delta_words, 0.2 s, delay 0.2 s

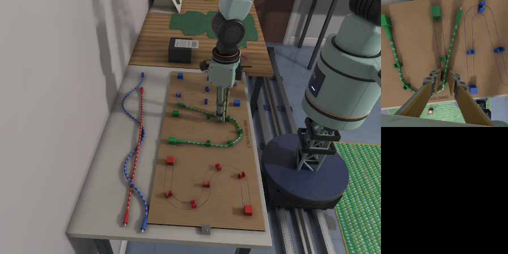R 150 730 833, 6 100 -2, 31 0 95, 25. Camera 757, 3 70 72, 100 -4 0

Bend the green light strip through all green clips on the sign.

R tipaway 0 close 25
